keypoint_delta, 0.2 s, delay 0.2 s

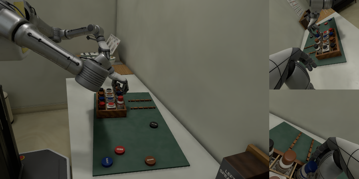R -55 513 1022, 0 100 3, 100 -1 6, 23, tips 15 28 134, 26 69 136, 7 66 135, -11 46 60. L -210 425 1370, 0 100 0, -64 0 77, 60, tips 12 -13 134, 26 -89 136, 7 -89 135, -11 -44 71. Base. Camera 636, 3 43 90, 100 -7 0

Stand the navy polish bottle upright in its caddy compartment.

R499504500515499501487500499t500499500i500499500m500499500r500499501 L500500500497499503503499496t500500500i500500500m500500500r500500500 B500500500
